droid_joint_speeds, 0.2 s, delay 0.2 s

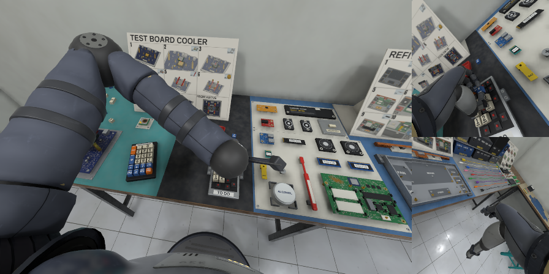R joints 89 146 -77 110 -99 67 -156, 109 -700 1007, 0 0 -100, 53 -85 0, 96, tips 15 -12 123, 21 106 124, 4 106 125, -13 107 122, -28 104 102. L joints 101 10 -110 128 55 -89 124, 388 -21 883, 0 0 -100, -100 -1 0, 5, tips 18 -32 106, 18 -60 108, 6 -44 65, -10 -41 58, -22 -41 52. Torso joints 631. Base. Camera 125 12 1336, 61 10 -78, 16 -99 0

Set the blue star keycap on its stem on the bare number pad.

[0.00, 0.00, 0.00, 0.00, 0.00, 0.00, 0.00, 0.00, 0.000, 0.000, 0.000, 0.000, 0.000, 0.000, 0.000, 0.000, 0.000, 0.000, 0.000, 0.000, 0.000, 0.000, 0.000, -0.01, 0.00, -0.01, 0.00, -0.01, 0.00, 0.00, 0.98, -0.002, 0.005, 0.007, -0.001, -0.011, 0.007, 0.000, 0.000, 0.000, 0.000, 0.000, 0.000, 0.000, 0.000, 0.000, 0.000, 0.000, 0.000, 0.00]
